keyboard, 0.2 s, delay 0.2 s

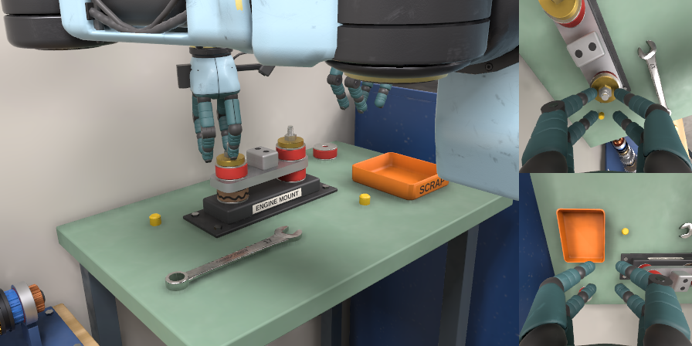R 160 197 858, 0 100 0, -77 0 -64, 27, tips 19 -21 131, 19 21 131, -19 21 131, -19 -21 131. L -69 233 746, 0 100 0, 25 0 -97, 22, tips 18 19 131, 19 -19 131, -19 -18 131, -19 19 131. Base. Camera 346, -1 35 94, 100 4 0

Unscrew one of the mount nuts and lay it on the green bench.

L> f1 s1 q1 x12 thumb 0 -1 0 middle 0 3 0 ring 0 -2 0
